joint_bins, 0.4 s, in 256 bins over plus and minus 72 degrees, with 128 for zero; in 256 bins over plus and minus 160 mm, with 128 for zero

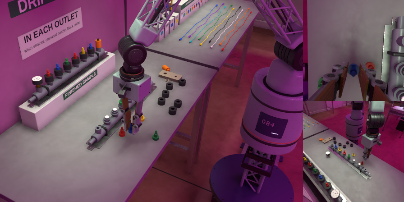R joints 43 40 108 1 32 -38, 578 -499 70, 1 1 -100, -10 -99 -1, 27. Torso joints 132. Base. Camera 1437 -3 919, -73 -35 -59, -46 89 4

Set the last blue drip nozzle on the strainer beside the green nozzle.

137 126 120 127 138 119 34 128 128 128 128
